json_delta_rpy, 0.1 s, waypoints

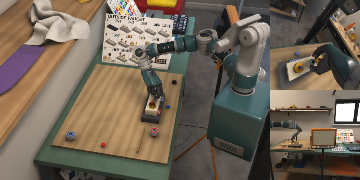R 508 -244 114, -1 -1 -100, -90 44 0, 32, tips 15 23 124, 23 70 125, 6 70 126, -10 40 64, -22 39 59. Base. Camera -121 940 1152, 42 -67 -60, -85 -53 0

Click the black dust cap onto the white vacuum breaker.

{"arm": {"position": {"x": 0.2, "y": -0.8, "z": 11.9}, "rotation": {"roll": -0.1, "pitch": 0.0, "yaw": 0.2}, "thumb": {"thumb_x": 0.1, "thumb_y": -0.3, "thumb_z": 0.0}, "index": {"index_x": 1.0, "index_y": 0.2, "index_z": 0.0}, "middle": {"middle_x": 0.0, "middle_y": 0.1, "middle_z": 0.0}, "ring": {"ring_x": 0.0, "ring_y": 0.0, "ring_z": 1.3}, "little": {"little_x": 0.4, "little_y": -0.1, "little_z": -0.5}}, "base": {"forward": 0.0, "left": 0.1, "turn_left": 0.0}}
